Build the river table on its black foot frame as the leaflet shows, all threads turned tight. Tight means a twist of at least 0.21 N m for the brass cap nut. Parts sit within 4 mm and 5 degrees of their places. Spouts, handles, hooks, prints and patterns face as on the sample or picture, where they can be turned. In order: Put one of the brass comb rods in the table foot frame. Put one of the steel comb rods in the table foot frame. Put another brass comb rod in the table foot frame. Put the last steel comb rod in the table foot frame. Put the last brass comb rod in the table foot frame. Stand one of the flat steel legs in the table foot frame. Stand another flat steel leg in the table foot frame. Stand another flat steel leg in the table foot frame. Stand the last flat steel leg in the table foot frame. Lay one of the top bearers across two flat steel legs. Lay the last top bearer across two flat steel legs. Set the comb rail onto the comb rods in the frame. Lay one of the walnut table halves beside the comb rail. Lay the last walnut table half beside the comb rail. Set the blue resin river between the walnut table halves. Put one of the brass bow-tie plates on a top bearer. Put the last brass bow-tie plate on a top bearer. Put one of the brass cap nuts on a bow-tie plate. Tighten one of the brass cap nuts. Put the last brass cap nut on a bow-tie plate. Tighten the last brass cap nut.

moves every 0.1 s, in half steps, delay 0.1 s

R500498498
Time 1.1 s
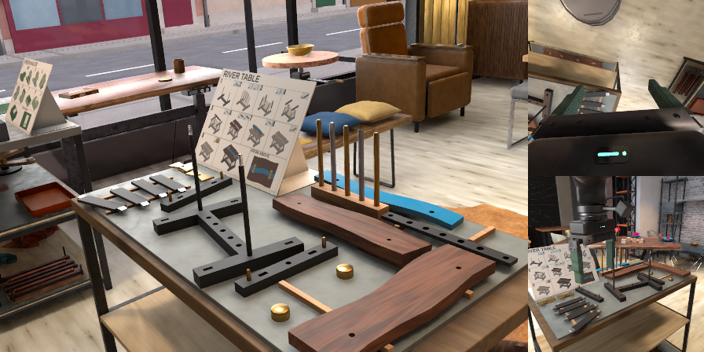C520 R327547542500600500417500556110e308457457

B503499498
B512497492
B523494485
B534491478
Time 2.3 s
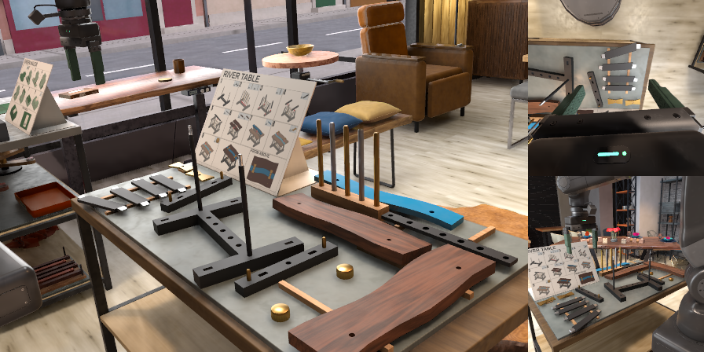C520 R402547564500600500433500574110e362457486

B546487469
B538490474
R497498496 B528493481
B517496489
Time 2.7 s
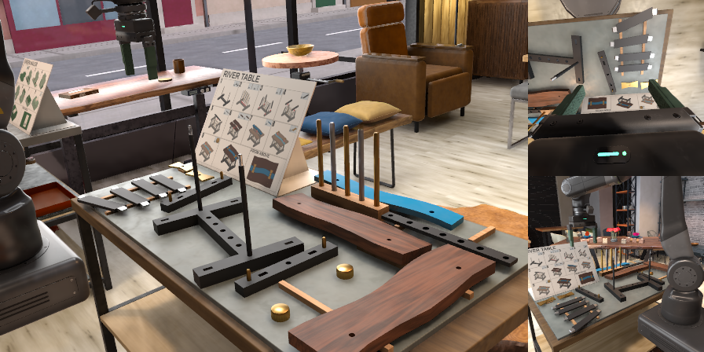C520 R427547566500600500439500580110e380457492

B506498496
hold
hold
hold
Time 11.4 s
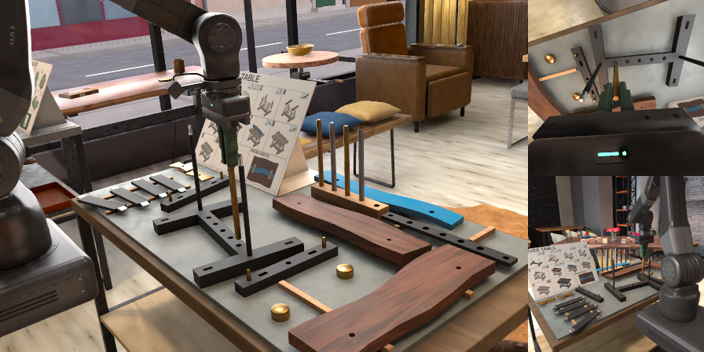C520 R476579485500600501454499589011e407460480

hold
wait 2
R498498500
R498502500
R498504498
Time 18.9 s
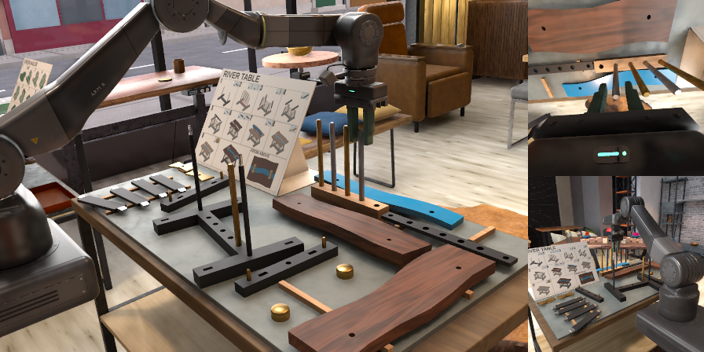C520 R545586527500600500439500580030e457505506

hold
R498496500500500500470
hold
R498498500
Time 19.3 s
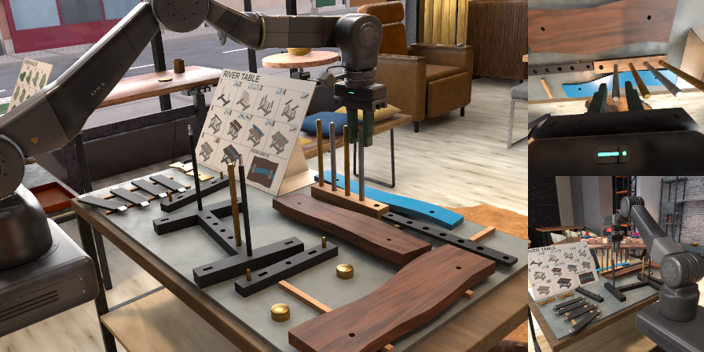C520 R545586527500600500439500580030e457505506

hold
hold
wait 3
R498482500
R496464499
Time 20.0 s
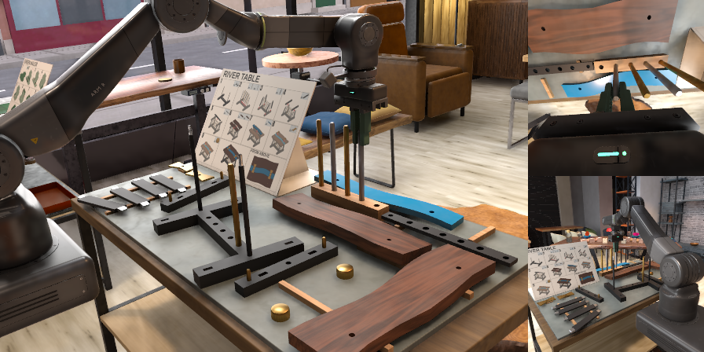C520 R545586527500600500439500580011e457505506

R487452496
R476448490
R452458479500502500500
R428470469500504500500
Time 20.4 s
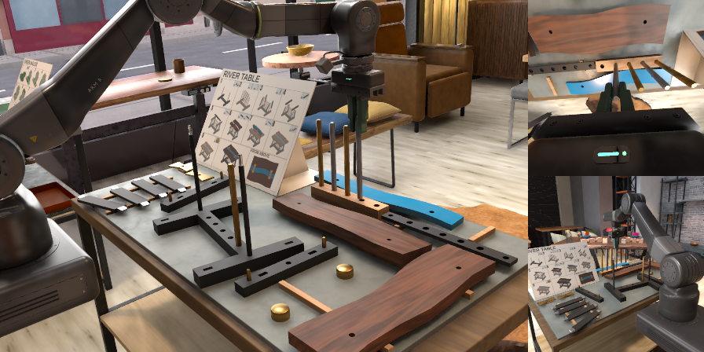C520 R543578526500600501439500580012e454500505

R411480461498506500500
R404486456498508500500
R402490457500508502500
R402492457500508502500
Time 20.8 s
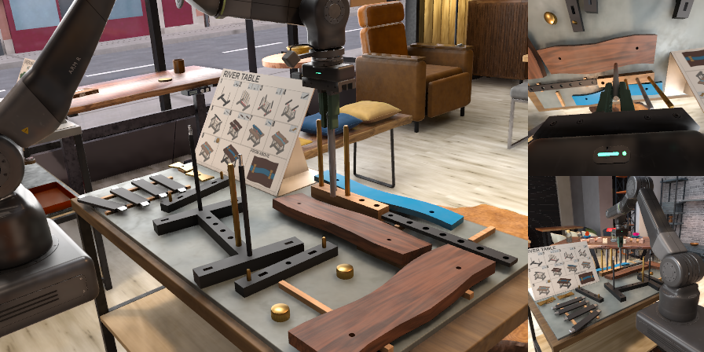C520 R522573517500600500444500583011e436479497

R402494457500508500500
R402496457500508500500
R402496455500508502500
R402500455498508502500
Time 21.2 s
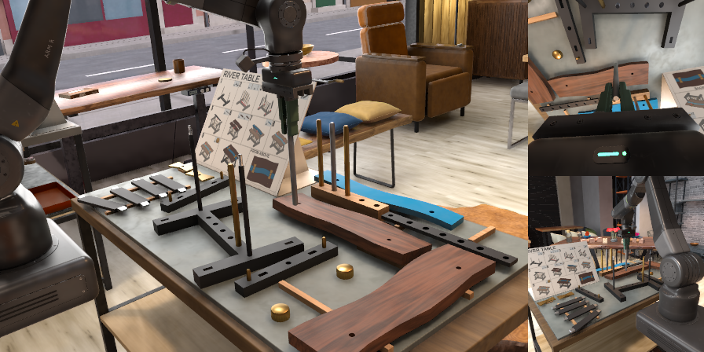C520 R504573509501600501448500586011e424469491

R402502457498506500500
R404506458500506500500
R417512462500506500500
R433516470
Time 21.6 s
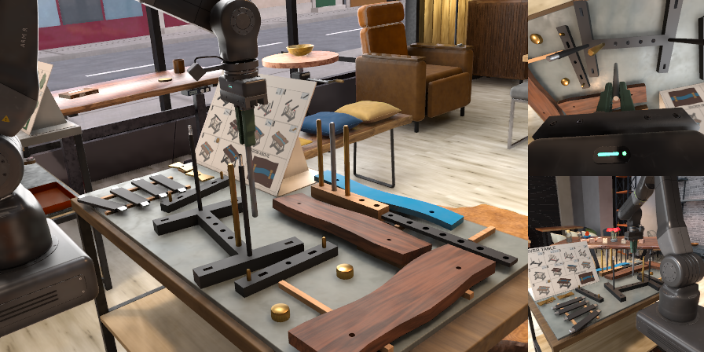C520 R480574498500600500453500589011e406460483

R456518481
R478518489
R491516497
R496510501
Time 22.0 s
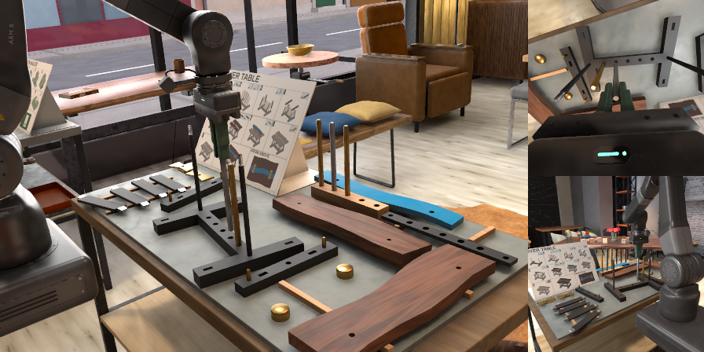C520 R472579494500600500454500589011e403459482

hold
hold
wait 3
R500500500
hold
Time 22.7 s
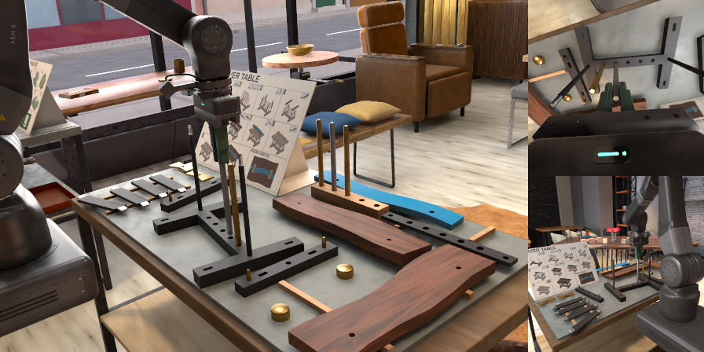C520 R472580494500600500454500589011e404459482

R500498498
hold
hold
R498498500
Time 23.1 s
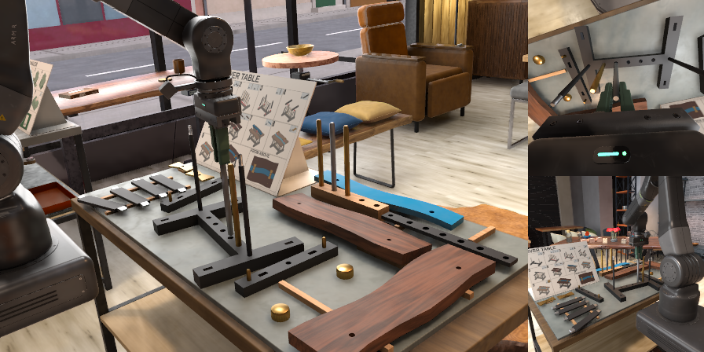C520 R472580494500600500454500589011e404459482

R498500500
R496504499
R496508499
R498508498
R498508500
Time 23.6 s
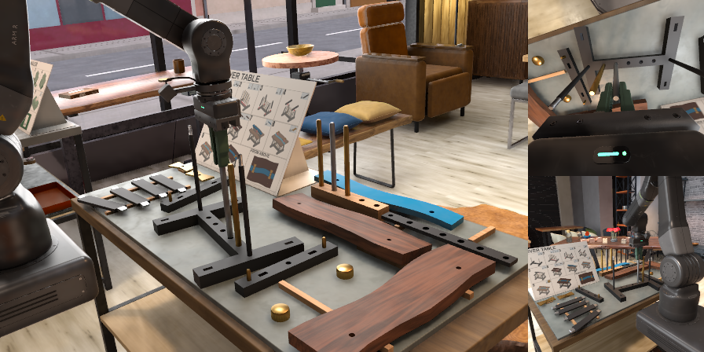C520 R472582494500600500454500589011e405460483

R498508500
R498510498
R498510498
R500510500
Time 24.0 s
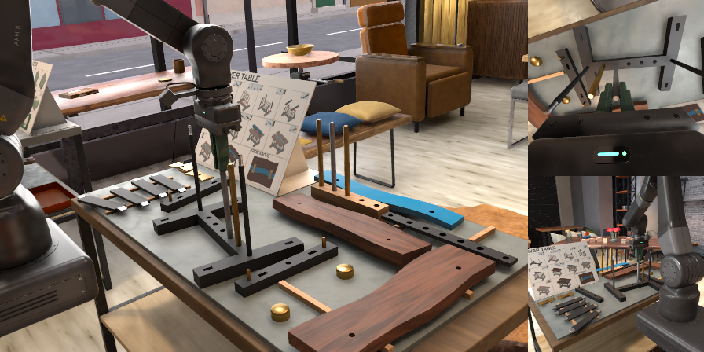C520 R472584494500600500454500589011e406460483

R500510500
R500508500
R500506498
hold
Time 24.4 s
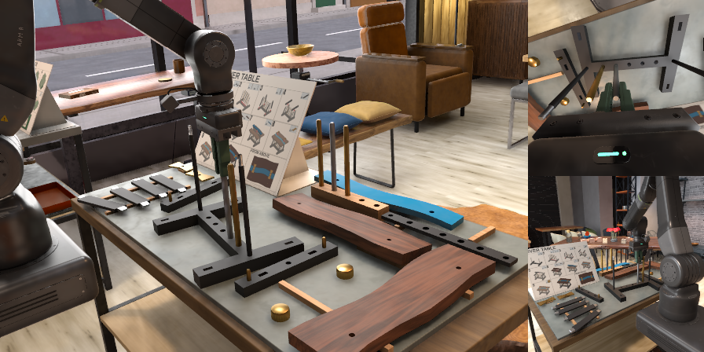C520 R472586494500600500454500589011e409461484

R498500500
hold
hold
R500500500500500500510
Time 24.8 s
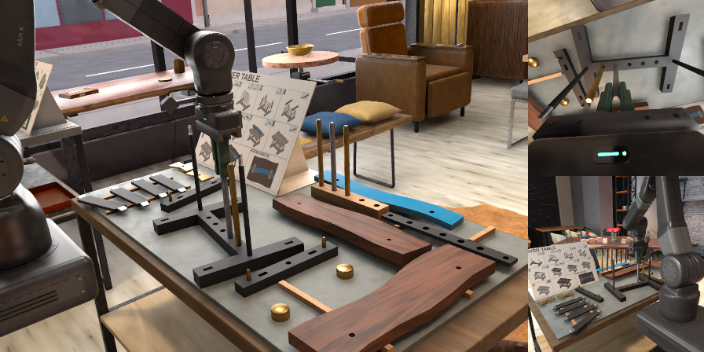C520 R472586494500600500454500589011e408461484

hold
hold
R498500498
hold
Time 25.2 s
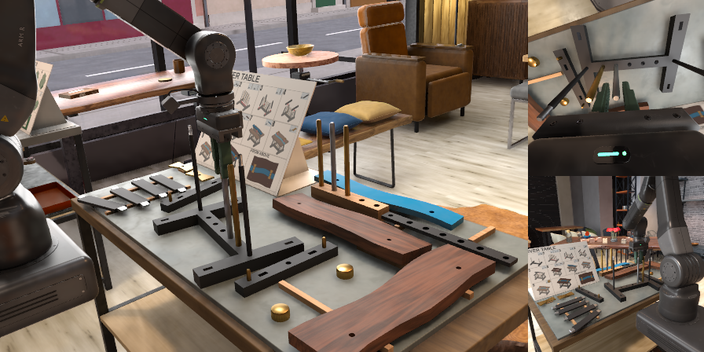C520 R472587494500600500454500589021e409461484

hold
hold
hold
hold
R498482500
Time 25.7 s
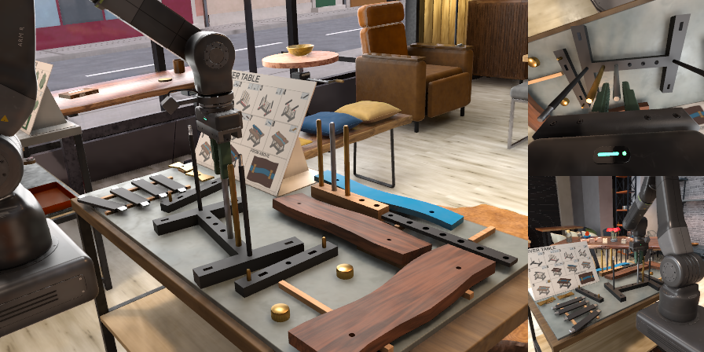C520 R472587494500600500454500589021e409461484

R498464500
R500450502
R505442505500500500509
R523450517
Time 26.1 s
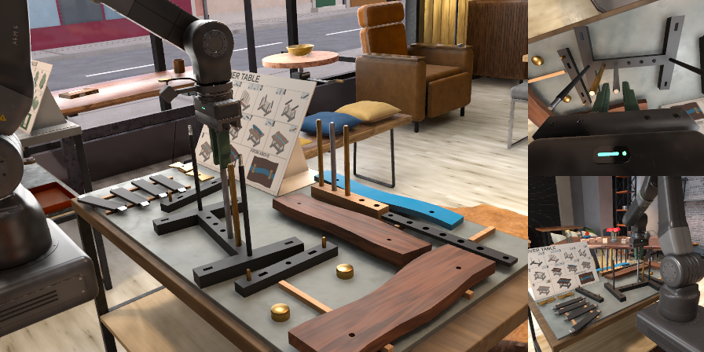C520 R473578494500600500454500589021e403459482

R545466529
R565478542500496502500
R579482550500494500500
R585486553500492500500
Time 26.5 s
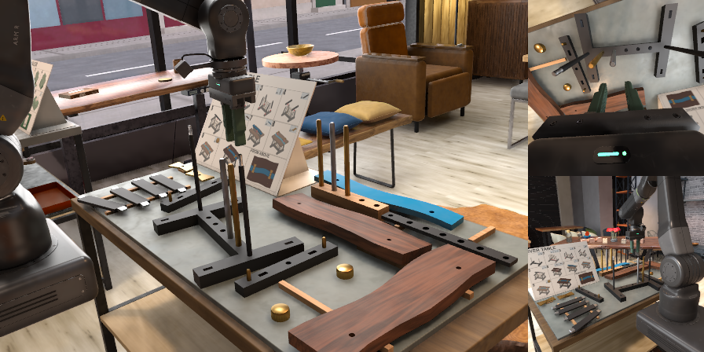C520 R482571500499600500453500588030e407461484

R586488555500492500500
R586492555500492500500
R584494556502492498500
R583494554502492498500
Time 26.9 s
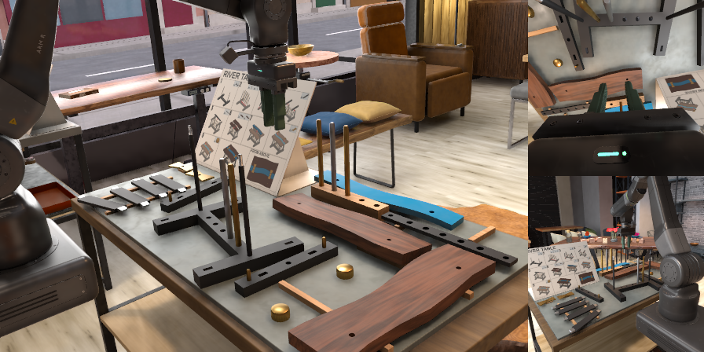C520 R501569512499600499448500585030e422468492

R583494554500492498500
R586498555500492498500
R584502556502492498500
R579506550502494500500
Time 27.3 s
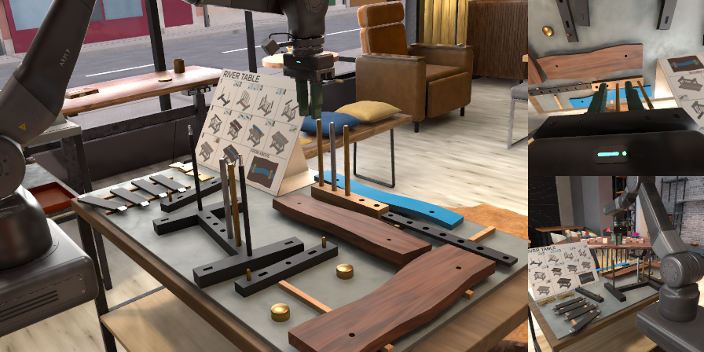C520 R523568526500600500442500582030e440484503

R572510545502496500500
R554516534
R534518523500498498500
R514514512
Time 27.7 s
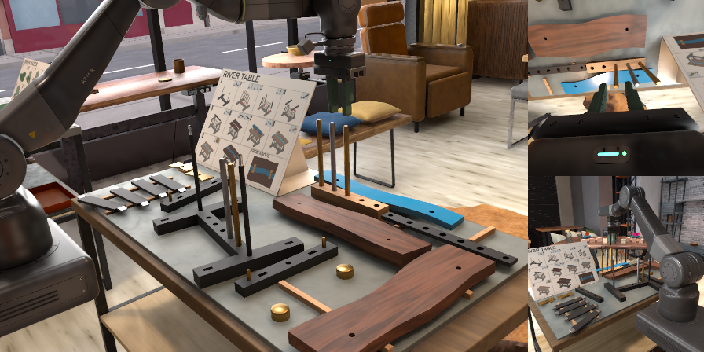C520 R536571535499600500440499580030e449496508

R503512504
R498506500
hold
hold
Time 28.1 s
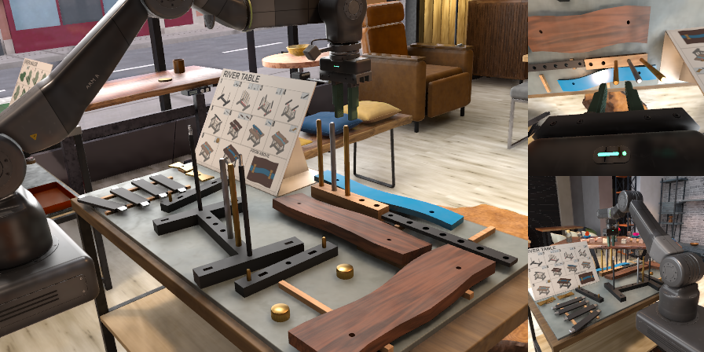C520 R539574536500600500439500580030e451499509

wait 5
R496514499
R496534499
R498546500
R498548500
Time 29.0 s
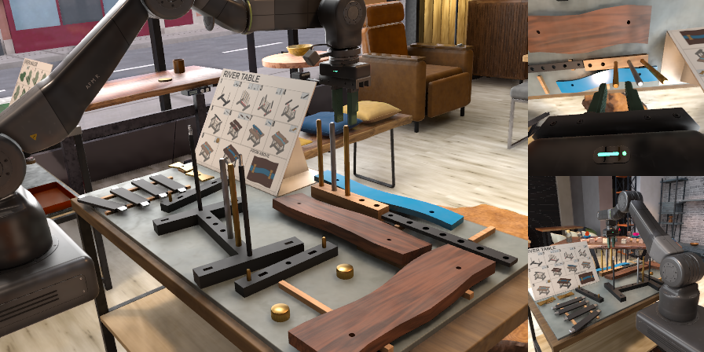C520 R538578536500600500440500580030e451500510

R498538498
R498522498
R498508500
R498500500
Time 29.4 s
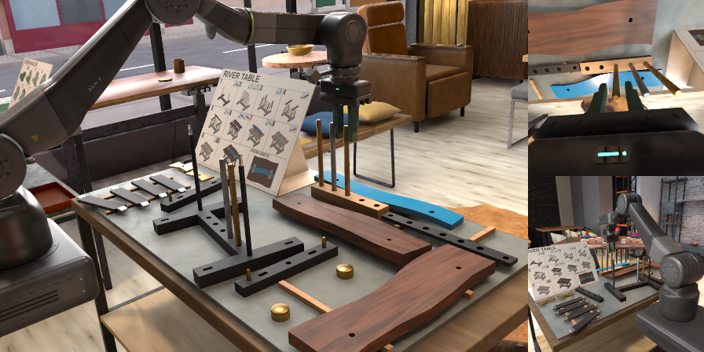C520 R538586536500600500440500580030e453502510

hold
R498498498500500500470
R498498500
hold
hold
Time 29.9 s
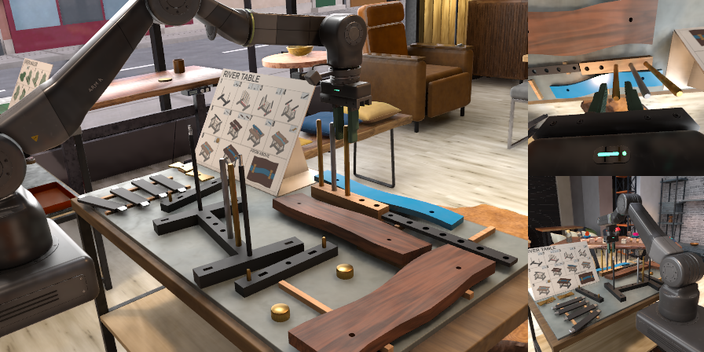C520 R538587536500600500440500580012e453502510

hold
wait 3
R498482498
R496464499
R489452496
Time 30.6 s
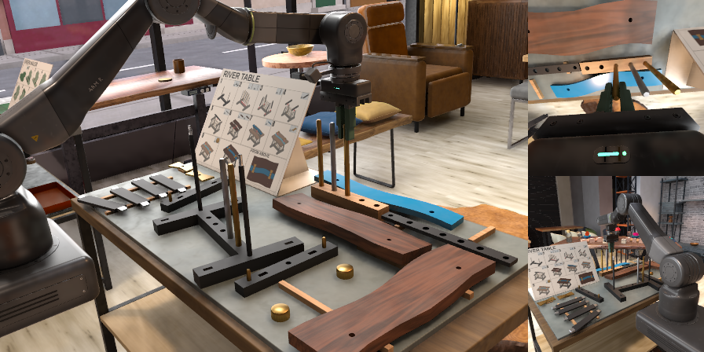C520 R539584536500600500439500580011e453502510

R478450491
R454458479500502500500
R430470468500504500500
R415480461500506500500
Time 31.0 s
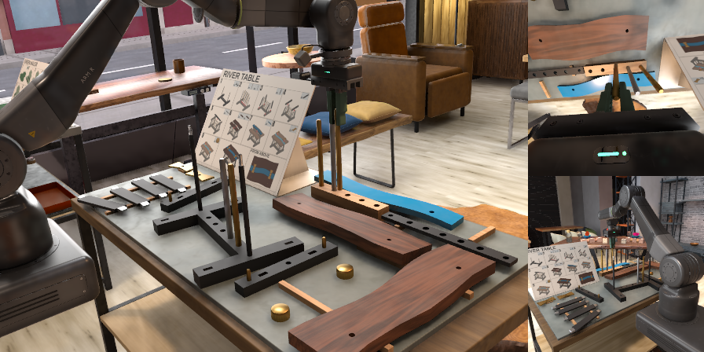C520 R532575533500600500440500580011e447494507

R406486458500508500500
R404490456500508500500
R404492456500508500500
R404494454498508502500
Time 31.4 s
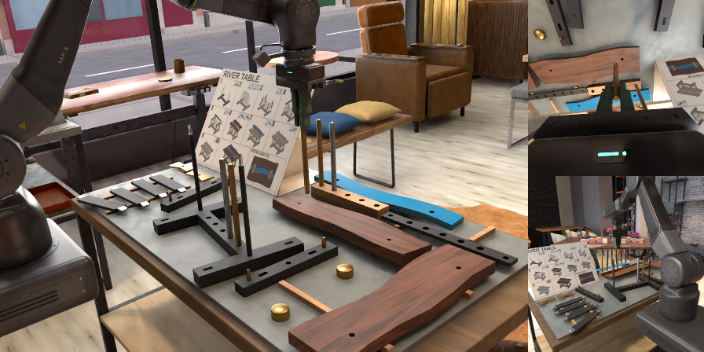C520 R509573522501600501446500584011e428474498

R404496454498508502500
R404498456500508500500
R404498456500508500500
R404502454500508502500
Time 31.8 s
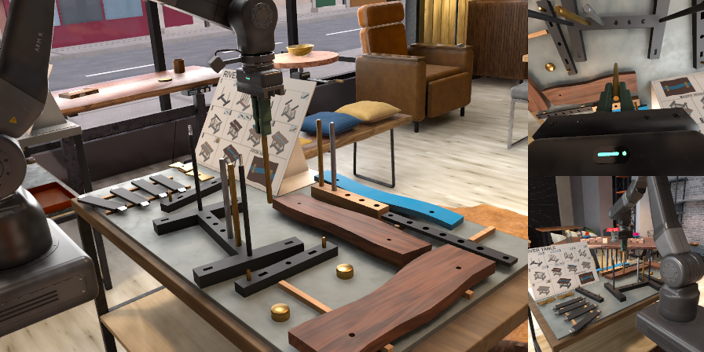C520 R490573514501600500450500587011e417466492

R406508456500506502500
R419512462500504500500
R435516472
R459518482498502502500
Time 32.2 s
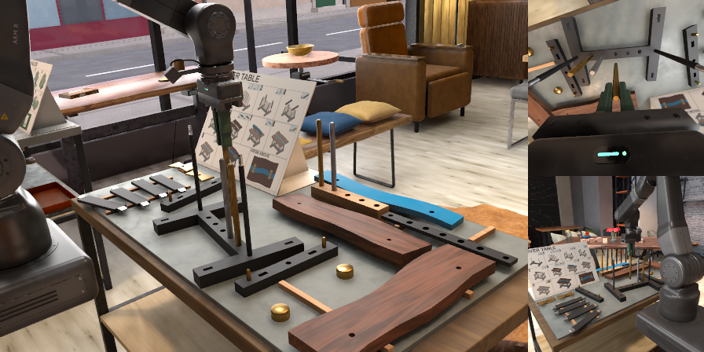C520 R470576504501600501454500589011e401459484

R478518489
R493514495500500500500
R498508500
R498504500
